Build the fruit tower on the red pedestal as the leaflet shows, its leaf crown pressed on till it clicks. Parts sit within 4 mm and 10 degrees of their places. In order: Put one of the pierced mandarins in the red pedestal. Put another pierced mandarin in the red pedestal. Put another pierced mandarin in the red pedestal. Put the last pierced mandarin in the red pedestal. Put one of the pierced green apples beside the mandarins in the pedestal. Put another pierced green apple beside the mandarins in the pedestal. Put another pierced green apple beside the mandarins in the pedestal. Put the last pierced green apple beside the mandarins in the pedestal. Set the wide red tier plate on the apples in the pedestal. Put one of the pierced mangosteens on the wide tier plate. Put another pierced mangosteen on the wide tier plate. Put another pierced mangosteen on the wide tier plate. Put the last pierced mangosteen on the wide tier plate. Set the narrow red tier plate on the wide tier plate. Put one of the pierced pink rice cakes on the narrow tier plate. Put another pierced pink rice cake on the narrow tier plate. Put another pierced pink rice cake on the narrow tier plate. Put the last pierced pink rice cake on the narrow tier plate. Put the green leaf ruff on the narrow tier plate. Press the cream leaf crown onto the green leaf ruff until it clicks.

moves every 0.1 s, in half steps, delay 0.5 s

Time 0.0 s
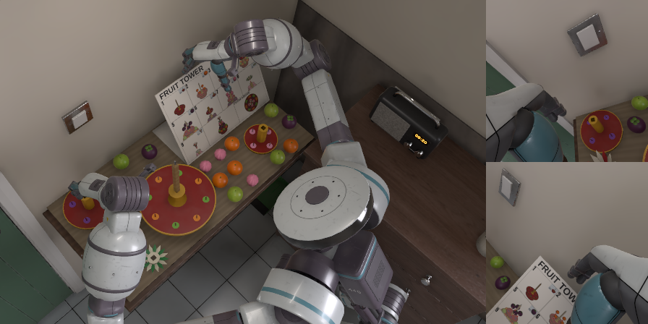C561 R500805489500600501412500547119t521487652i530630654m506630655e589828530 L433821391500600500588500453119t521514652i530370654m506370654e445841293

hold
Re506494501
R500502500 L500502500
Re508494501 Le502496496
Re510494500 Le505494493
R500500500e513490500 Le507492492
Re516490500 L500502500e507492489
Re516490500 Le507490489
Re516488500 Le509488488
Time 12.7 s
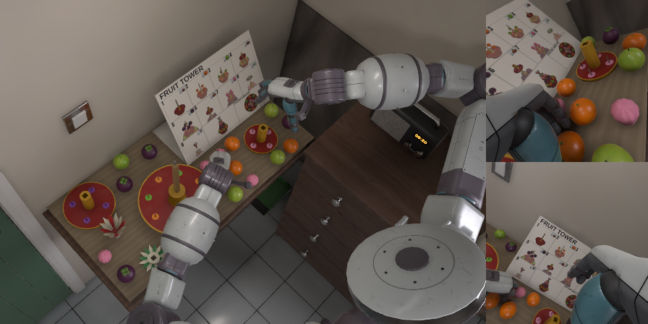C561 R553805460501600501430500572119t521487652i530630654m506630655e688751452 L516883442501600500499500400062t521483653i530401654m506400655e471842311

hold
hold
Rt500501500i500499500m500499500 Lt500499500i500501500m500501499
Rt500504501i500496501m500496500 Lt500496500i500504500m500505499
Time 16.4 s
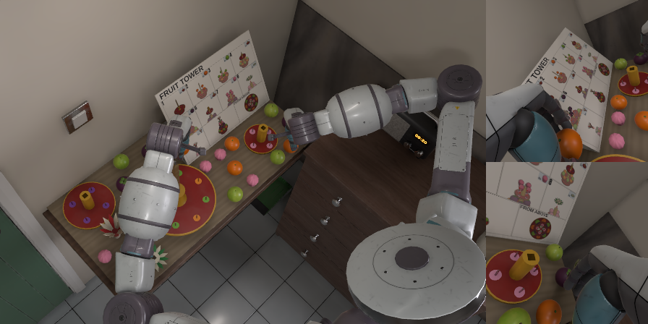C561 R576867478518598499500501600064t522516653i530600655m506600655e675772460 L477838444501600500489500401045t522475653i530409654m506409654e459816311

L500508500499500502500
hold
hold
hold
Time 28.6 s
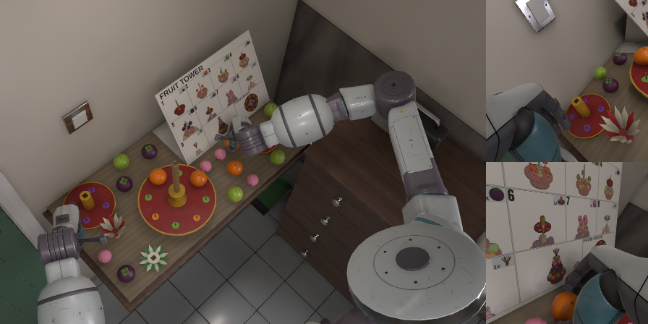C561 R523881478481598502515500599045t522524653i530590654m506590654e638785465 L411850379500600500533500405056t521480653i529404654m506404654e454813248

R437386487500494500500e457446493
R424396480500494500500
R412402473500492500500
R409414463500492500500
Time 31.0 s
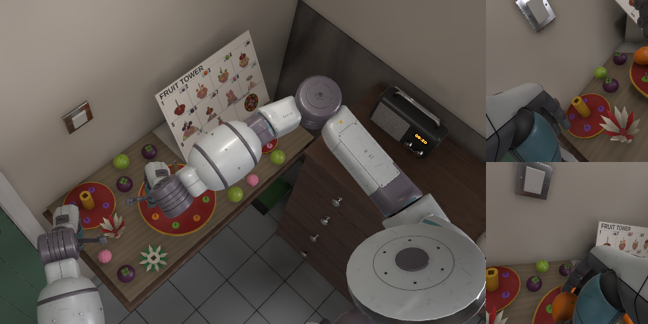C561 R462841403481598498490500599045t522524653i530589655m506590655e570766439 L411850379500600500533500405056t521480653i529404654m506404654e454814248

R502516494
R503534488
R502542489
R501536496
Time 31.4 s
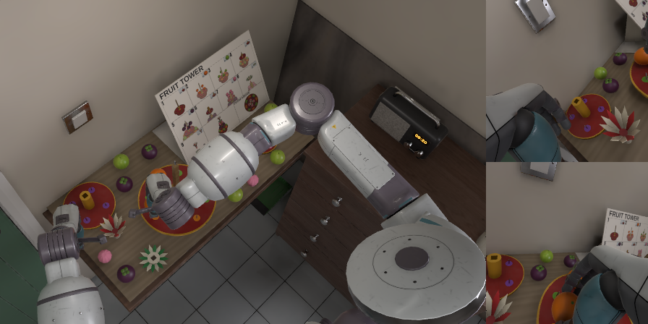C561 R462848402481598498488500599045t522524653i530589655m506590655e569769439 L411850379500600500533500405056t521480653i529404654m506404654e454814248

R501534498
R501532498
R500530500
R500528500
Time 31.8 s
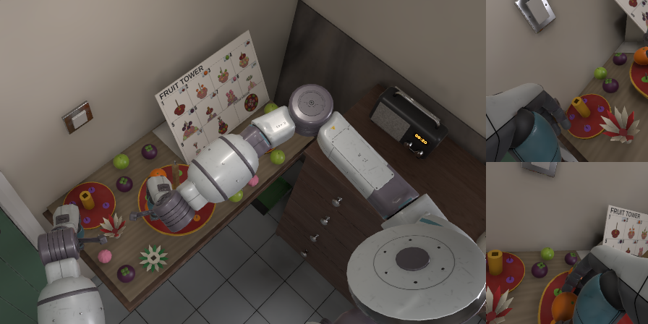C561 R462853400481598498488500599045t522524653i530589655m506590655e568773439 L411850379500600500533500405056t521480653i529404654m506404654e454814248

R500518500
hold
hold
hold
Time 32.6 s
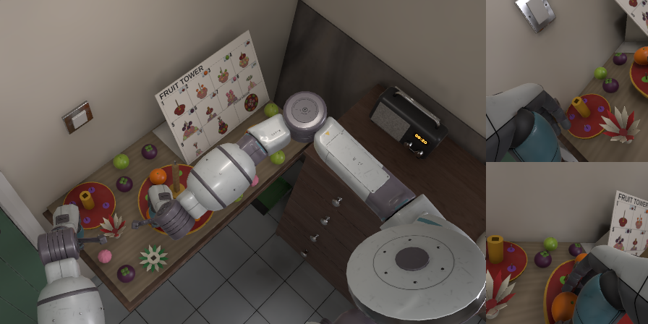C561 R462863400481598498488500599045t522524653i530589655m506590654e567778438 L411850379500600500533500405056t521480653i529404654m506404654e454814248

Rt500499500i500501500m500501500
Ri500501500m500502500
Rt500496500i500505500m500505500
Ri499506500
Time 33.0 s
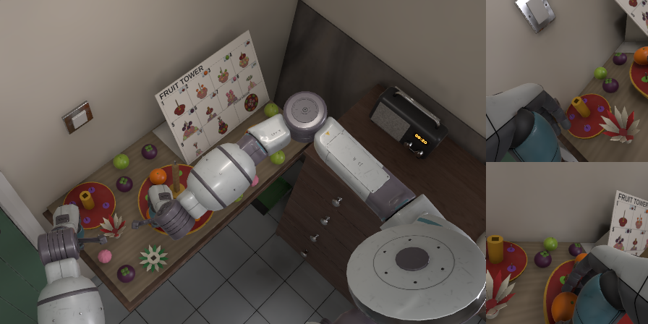C561 R462863400481598498488500599047t522523653i531590655m506591655e567778438 L411850379500600500533500405056t521480653i529404654m506404654e454814248

Rt500498500i499504500
Ri499501500
R500486500
R500460500t500501500
R499426502
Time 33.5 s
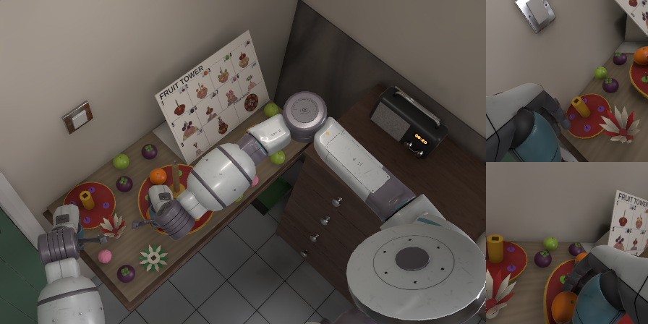C561 R462863400481598498488500599054t522520653i531594655m505595655e567778438 L411850379500600500533500405056t521480653i529404654m506404654e454814248

R501400503
R503380507
R508372517e529426510
R513372528e538422511
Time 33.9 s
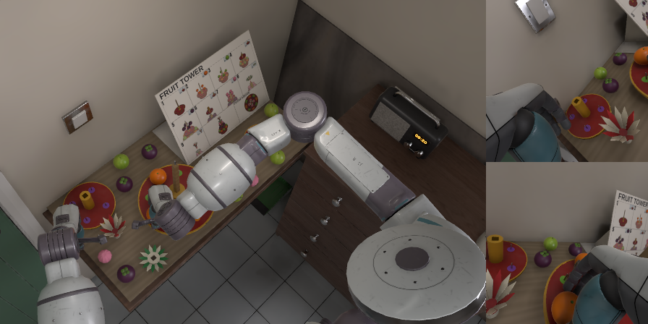C561 R462861400481598498488500599057t522519653i529597655m505597655e568776438 L411850379500600500533500405056t521480653i529404654m506404654e454814248

R518376538
R528382552
R540394563
R552410573
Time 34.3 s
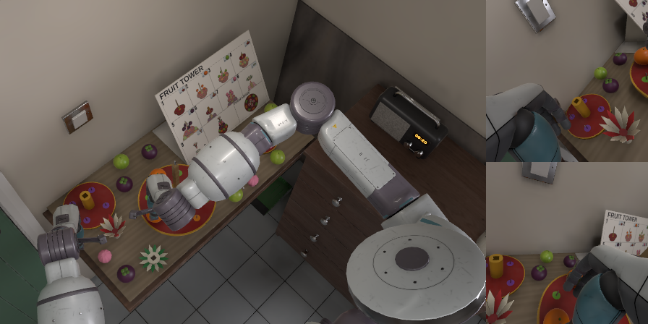C561 R462842401481598498488500599056t522520653i529597655m505597655e570766439 L411850379500600500533500405056t521480653i529404654m506404654e454814248

R567432586
R581470591
R590508589499500502500
R591546580
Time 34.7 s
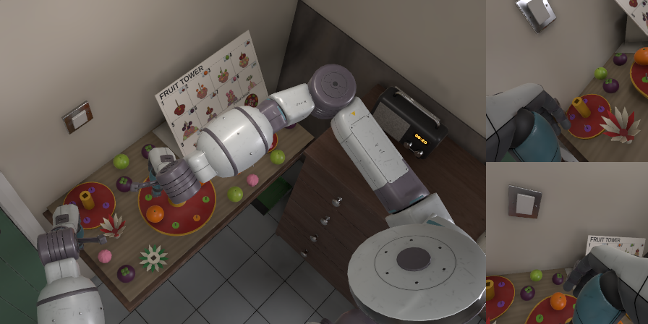C561 R468813410481598498489500599056t522520653i529597655m505597655e583749444 L411850379500600500533500405056t521480653i529404654m506404654e454813248

R587570568498500499500
R581586555e587542532
R577596547e583544527
R573604539
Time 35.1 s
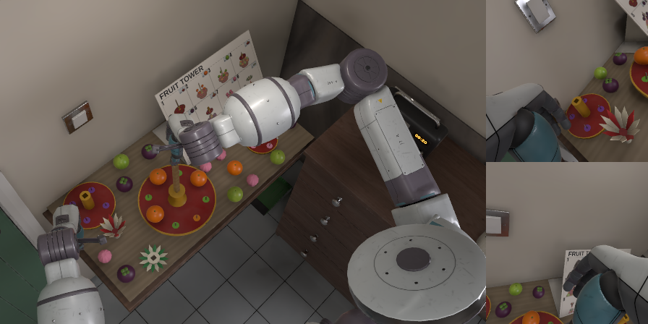C561 R482802428481598498489499599056t522520653i529597655m505597655e605747454 L411850379500600500533500405056t521480653i529404654m506404654e454813248

R569606534
R566616527
R561618524e551558510
R554616520e546550507
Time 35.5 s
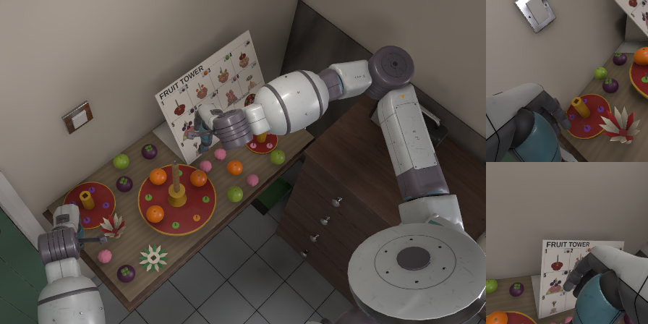C561 R501817443481598498488500599056t522520653i529597655m505597655e625757461 L411850379500600500533500405056t521480653i529404654m506404654e454814248

R549614513e535550505
R539600507
R526582505
R514550504
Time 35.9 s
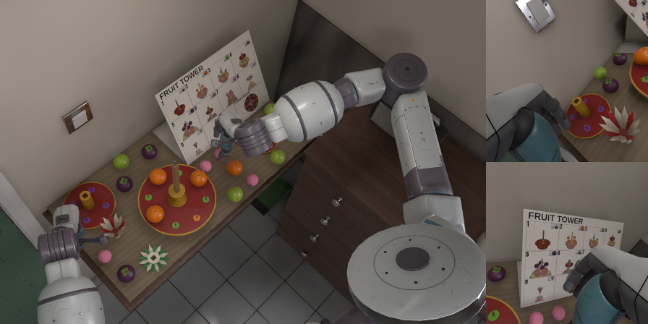C561 R515841450481598498488500599056t522520653i529597655m505597655e638769464 L411850379500600500533500405056t521480653i529404654m506404654e454814248

hold
hold
hold
R500500500
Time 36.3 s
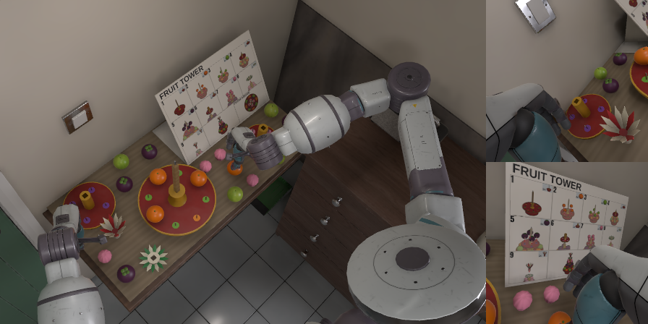C561 R524863452481598497488500599056t522520653i529597655m505597655e644779465 L411850379500600500533500405056t521480653i529404654m506404654e454814248

R501512503t500496500i500503500m500503500
R500530507
R500546507t500497500
R501552506
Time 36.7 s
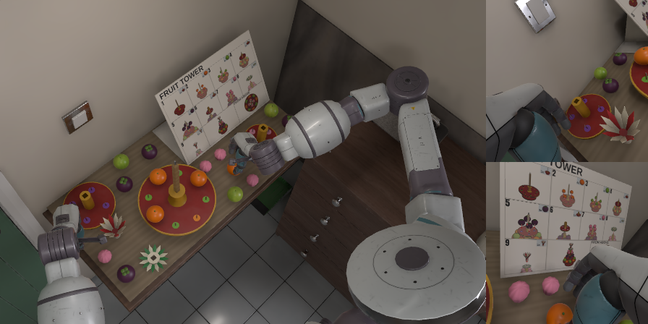C561 R525868453481598498488500599056t522520653i529597655m505597655e644780465 L411850379500600500533500405056t521480653i529404654m506404654e454814248

R501546503e491518499
R502536501e491510499
R501520498e494508498
R501510498
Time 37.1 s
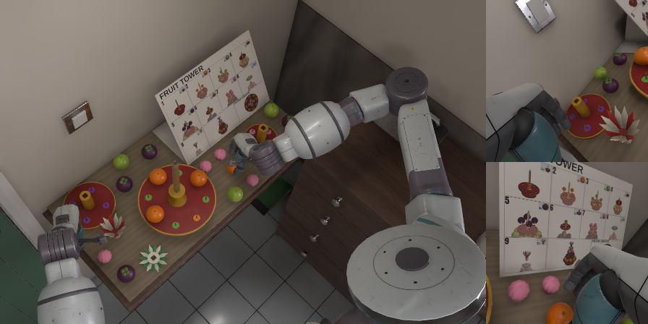C561 R525871454481598498488500599061t521517653i529599655m505599655e644782465 L411850379500600500533500405056t521480653i529404654m506404654e454814248

hold
hold
Rt500503500i500498500m500498500 Lt500502500i500498500m500498500
Rt500506500i500495500m500495500 Lt500504500i500496500m500497500
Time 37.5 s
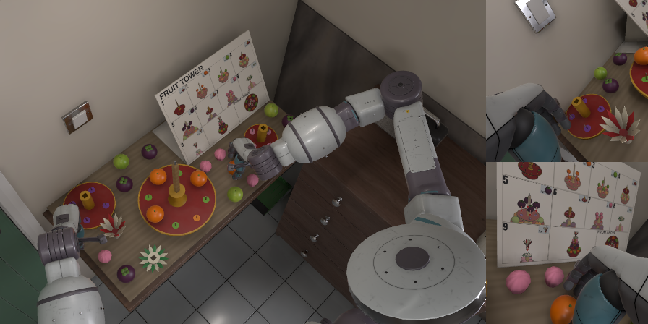C561 R525881454481598498488500599063t521516653i529599655m505599655e642786465 L411850379500600500533500405056t521480653i529404654m506404654e454813248

Rt500509500i500492500m500491500
Rt500510500i500490500m500490500
Rt500504500i500495500m500495500
Rt500499500i500499500m500499500
Rt500506499i500496499m501498499
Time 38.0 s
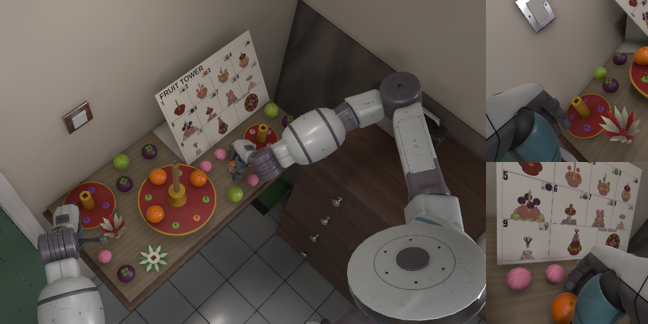C561 R525881454481598498488500599058t521519653i529597655m505597655e642787465 L411850379500600500533500405059t521482653i530402654m505402654e454813248

Rt501514497i500492498m501495498
R500498500t501519496i500490498m500494498 L502500504
R500480500 L508504524499508502500
R498460496t501518497i500489498m500492498 L514510551498516506500
R488436482 L524518583497528512500
R475422462 L530524607496536517500
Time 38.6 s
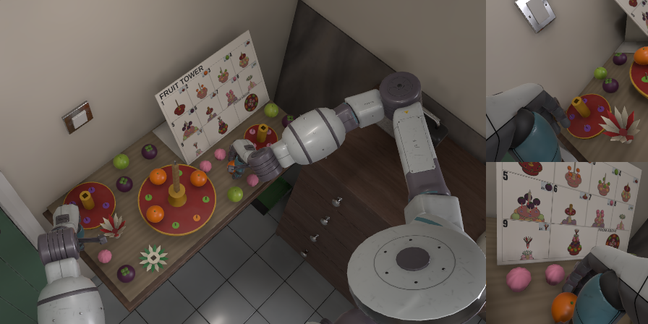C561 R525881454481598498488500599047t522524653i530590655m506591655e642787465 L411850379500600500533500405063t521484653i530400654m505401654e454813248

R460422434e443462498 L534526622498538518500
R445430413e417464495 L535530627501538517500
R439442401e400472488 L535530627502538518500
R436448394 L535528627502538518500
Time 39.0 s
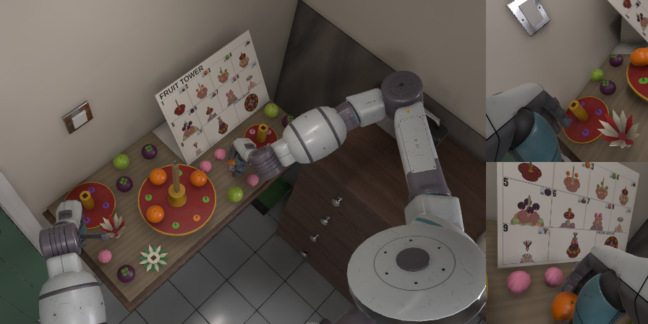C561 R525877454481598498488500599045t522525653i530590654m505591655e643785465 L413851384498600499527500404063t521484653i530400654m505401654e453815253

R437454393 L538528627504540519500
R438460396 L539532625505540518500e525508610
R438466398501500498500 L535530620508538517500e528504605
R441472405 L529528611508536517500
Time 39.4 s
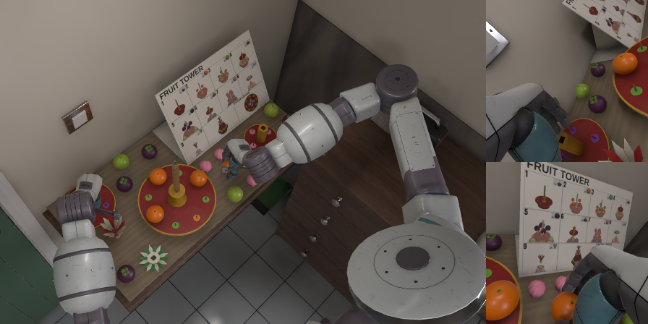C561 R516860439480598498489500599045t522525653i530589654m505591655e628777464 L420858412485599500497500400063t521484653i530400654m505401654e454820282

R455484424 L523528588507532514500
R470498448 L518524560508524510500
R486502474 L509514530
hold
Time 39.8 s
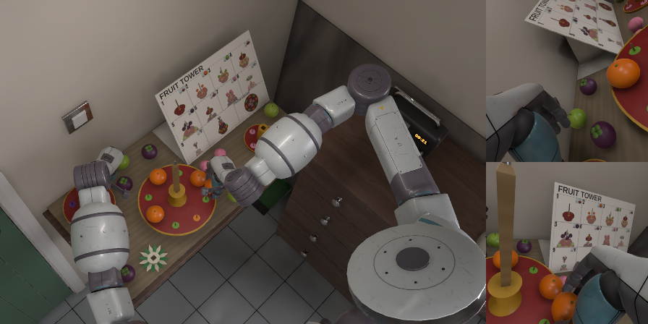C561 R503851416480598498489500599045t522525653i530589654m505591655e604774458 L427864439474596508468499405063t521484653i530400654m505401654e459821306

hold
hold
L500500500
hold
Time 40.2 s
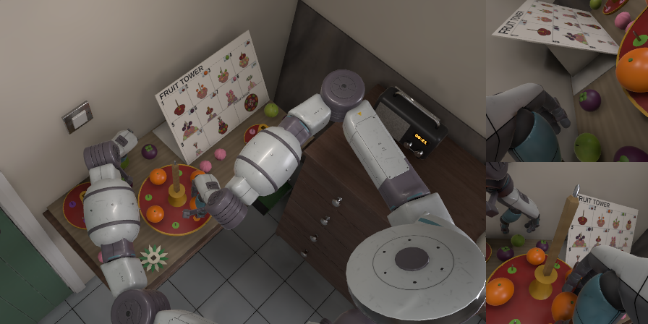C561 R495848401481598498489500599045t522525653i530589654m505591655e591774453 L431869457469593519449500414063t521484653i530400654m505401654e465823319

R498510499 L498510499
R499526494 L498530496
R500536493 L496546495
R499536497 L497552498
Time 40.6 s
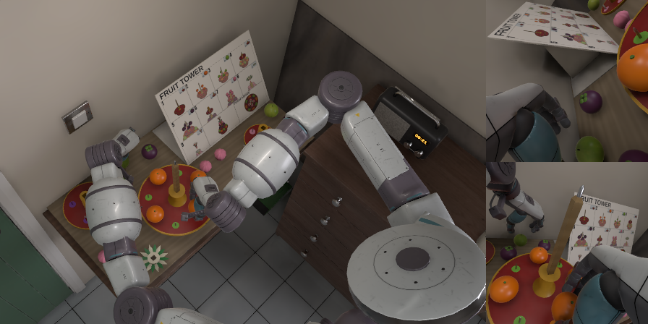C561 R495848401481598498489500599045t522525653i530589654m505591655e591774453 L431869457468593519449500414063t521484653i530400654m505401654e465823319

R498532499 L498546499
R500532500 L500536500
R501532498e495510497 L500520500
R501532498 L501510498
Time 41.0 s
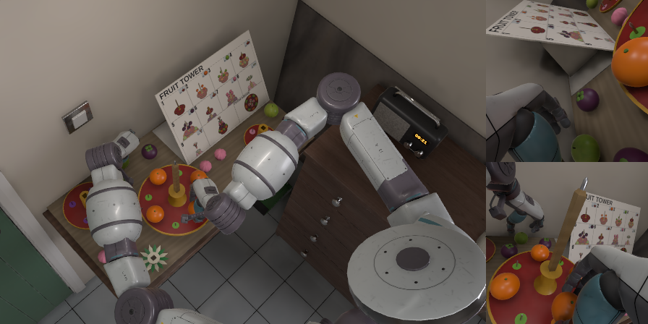C561 R494852400481598498489500599045t522525653i530589654m505591655e590775453 L431873456468593519449500414063t521484653i530400654m506401654e466824319

R500522500
hold
hold
hold
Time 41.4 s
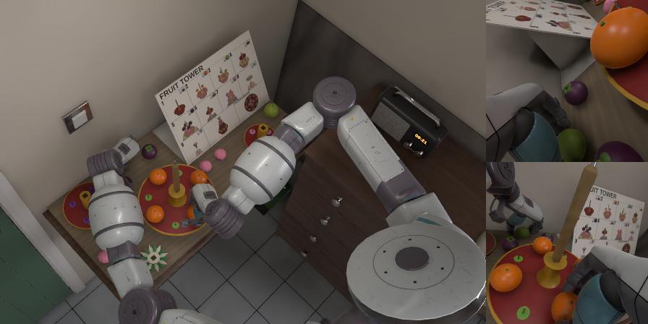C561 R494860400481598498489500599045t522525653i530589654m505591655e589780452 L431882456468593519449501414063t521484653i530400654m506401654e468829319

hold
R500502500t500509498i500495499m500496499 Lt500495500i500503500m500503500
Rt499500500i500499500m500499500 Lt500492500i500507500m500507500
Rt500499500i500501500m500501500 Lt500489500i500510500m500509500
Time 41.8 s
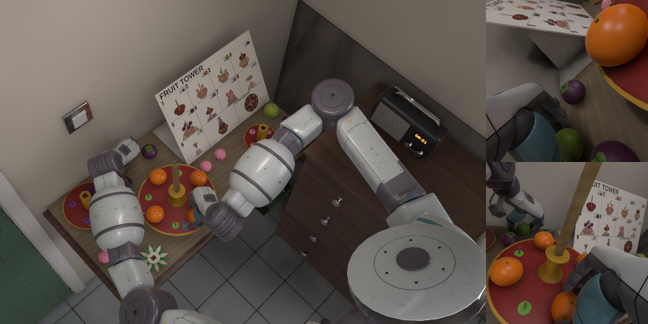C561 R494863400481598498488500599045t522525653i530589654m505591655e588781452 L431883456468593519449501414063t521484653i530400654m505401654e468829319

Lt500491500i500510500m500510500
Rt501500500i500501500m500501500 Lt500498500i500501500m500499500
Rt500499500i500501500m500501500 Lt501491498i500504499m500499499
Rt500496500i500505500m500505500 Lt501484497i500508498m500501499
R500500500t499495500i500506500 Li500510498m500504499
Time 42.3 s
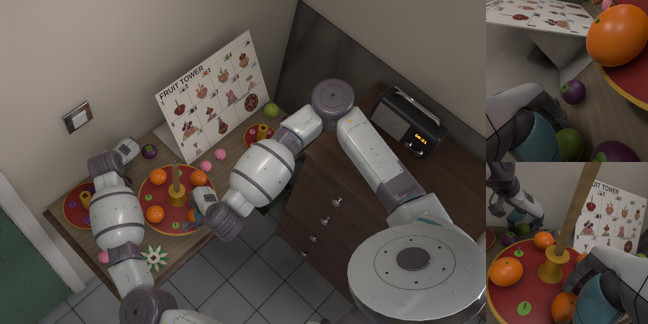C561 R494863400481598498489500599047t522523653i530590655m505591655e588781452 L431882456468593519449501414052t521478653i529405655m506406654e468829319

Rt499498500i500504500m500503500 Lt501484497i500514498m501507499
Ri500501500
R500486500 L500488500
R500466500 L500470500m500505499
R509444508499496502500 L500440500e483470496
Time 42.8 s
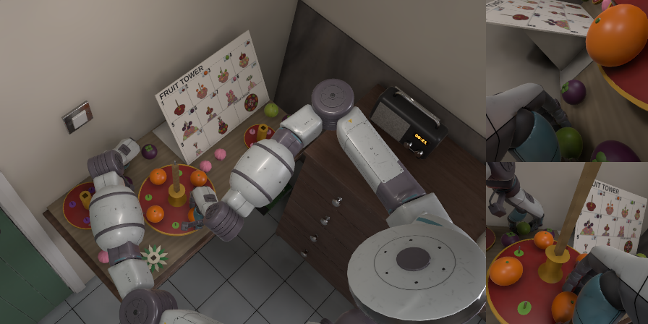C561 R494863400481598498488500599054t522520653i530594655m505595655e588781452 L431883456468593519449501414045t521474653i530407654m505408654e468829319

R527436525498488503500 L504412498e478458493
R549440550498480506500e603446540 L512394496499496502500e476456489
R570456568498474511500e644454548 L527388496499488502500e477458484
R581472581497470512500e676478546 L533392493498480499500e478460483
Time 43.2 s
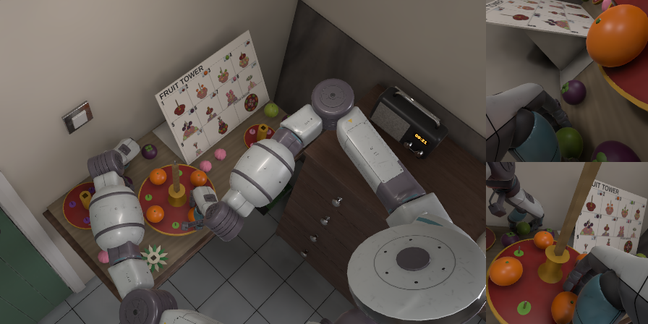C561 R494862400481598498489500599057t521519653i530596655m505597655e588781452 L431882456468593519449500414045t521474653i530408655m506409654e468829319

R581484583494468513500e692498537 L536394493498476499500e480460484
R580492582494470513500e695510522 L540398491500476500500e483460489
R580496582492470512500e694518505 L547402488500476500500
R580498582492470512500e688518489 L553402485500476500500
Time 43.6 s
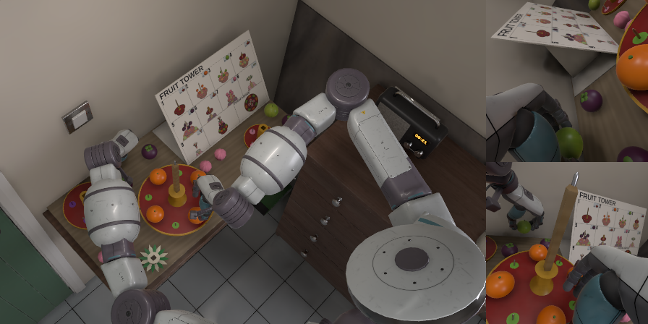C561 R501848407478597495478500598057t521519653i530596655m505597655e608770459 L432862456467593519451500413045t521474653i530408655m506409654e463819316

R580504582492470512500e681522477 L568412481498474499500
R579506584493468514500e666524464 L583422476498472499500t502483497
R566510573492470512500e630520464 L594450474498470499500
R548516554493476510500e587512471 L600490473498470499500
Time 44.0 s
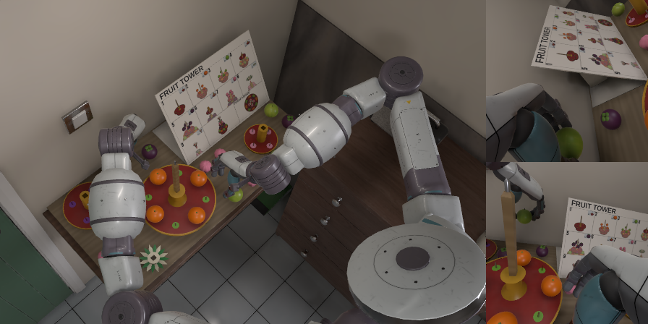C561 R515846423473596488459500591057t521519653i530596655m505597655e638770465 L439843454465593513465500406045t521474653i530408655m506409654e459813314

R525516531496486507500e550510483 L593538473498470499500
R507506514 L582572475497470501500
L567598480497472501500
L552604487498472499500
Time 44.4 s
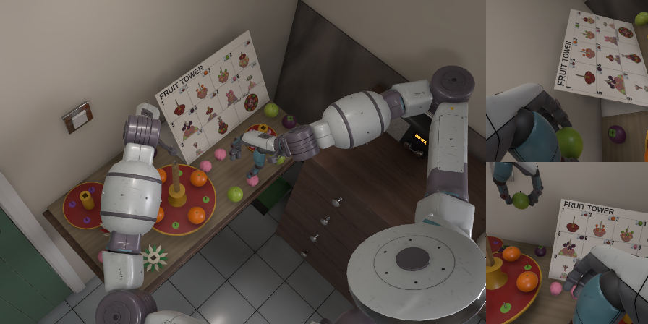C561 R534846442470592476437500578057t521519653i530596655m505597655e682774459 L456822449463593506486501401045t521474653i530408655m506410654e457805314

L536592493498476499500
L521570497499482502500
L508540498
L503516499500498500500
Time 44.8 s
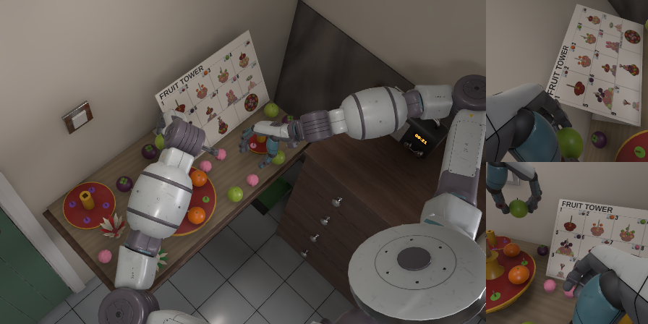C561 R539849447470591471430500572057t521519653i530596655m505597655e688776456 L475831443463593497509500400045t522474653i530408655m506410654e460812315

hold
hold
L499518497
L499536497
